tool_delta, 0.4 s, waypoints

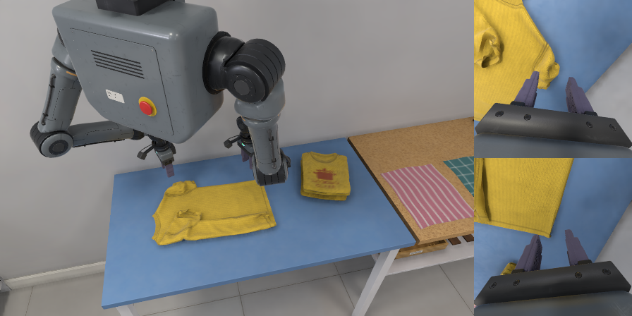R 12 967 1009, 0 100 0, -55 0 83, 44. L -323 968 980, 0 100 0, -49 0 87, 50. Base. Camera 1895, -3 68 73, 100 4 0

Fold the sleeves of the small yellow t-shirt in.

R495497512500500521503 L497508512500500527504 B500500500
